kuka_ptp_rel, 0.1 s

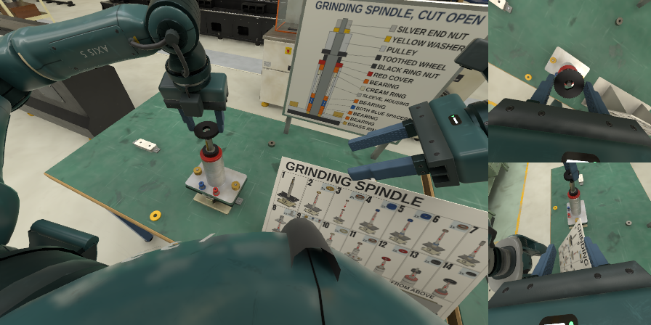R joints 90 69 -75 132 -61 56 -25, 339 -102 346, 6 74 -67, 100 -9 0, 54. L joints 94 51 -78 122 -92 100 81, 407 191 295, 20 4 -98, 19 -98 0, 57. Torso joints 494. Base. Head 15 50. Camera 104 20 568, 62 17 -77, 26 -97 0

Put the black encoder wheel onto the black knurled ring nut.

R: PTP_REL {A1 0.25, A2 -0.03, A3 0.18, A4 -0.07, A5 0.26, A6 0.22, A7 0.12}
L: PTP_REL {A1 0.43, A2 0.17, A3 -1.22, A4 0.28, A5 -0.21, A6 -0.89, A7 0.21}
L: GRIP(47.2)
SET_torso({t1 -2.0})
